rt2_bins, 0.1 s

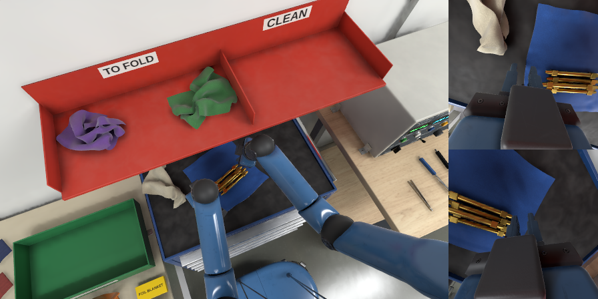R 623 -43 54, 35 12 -93, 79 -57 23, 20. L 545 157 44, 30 8 -95, 27 -96 0, 26. Base. Camera 238 157 991, 42 -14 -90, -37 -93 -2

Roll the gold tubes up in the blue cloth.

0 123 130 127 121 128 139 201 123 127 128 128 127 128 185 128 128 128
